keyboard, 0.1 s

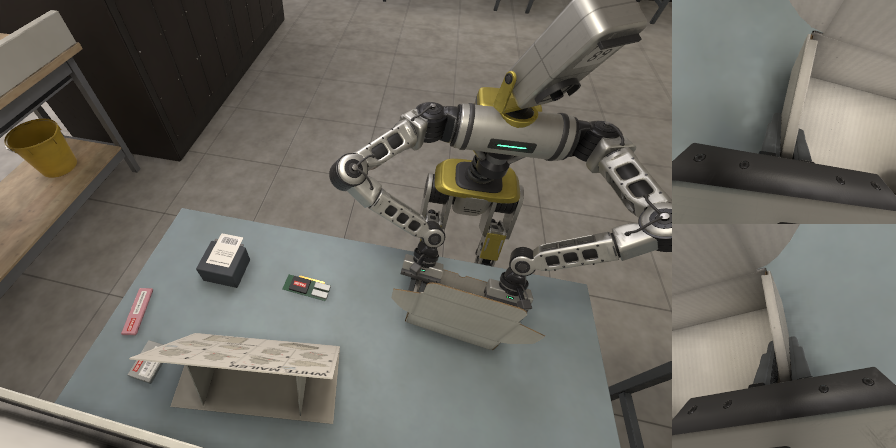R 220 979 474, -16 86 -49, -94 1 34, 15. L 445 986 400, -14 90 -42, -95 0 33, 10. Base. Camera 1008, -1 79 61, 100 1 0

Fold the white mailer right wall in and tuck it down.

R> x7 L> x1
